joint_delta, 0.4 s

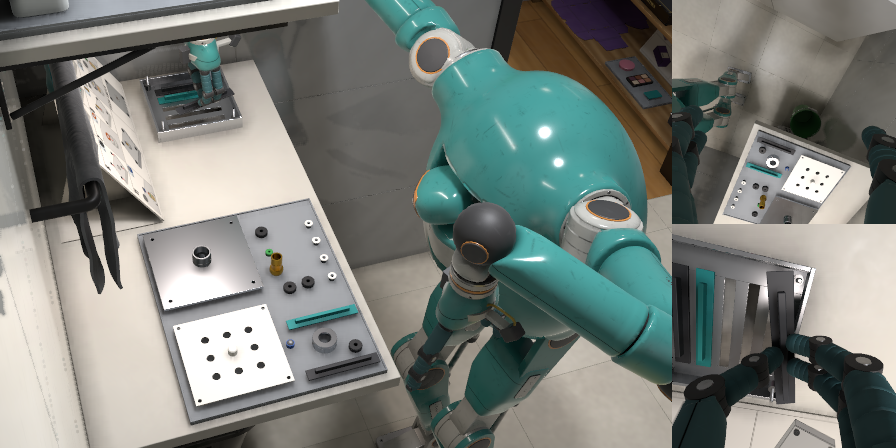R joints 56 105 -56 93 -75 77 85, 386 -554 91, -1 0 -100, -17 99 0, 1, tips 0 -9 145, 12 9 146, -12 9 146. L joints 112 96 -64 115 -58 110 66, 339 320 319, -1 0 -100, 96 26 -1, 126, tips 0 75 145, 12 -74 147, -12 -74 147. Torso joints 468. Base. Camera 849 885 1350, -33 -59 -74, -90 42 6

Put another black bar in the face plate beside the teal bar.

R517455429338514475511499t500510495i500493497m500492497 L503502502500502503501500 T499 B500500500
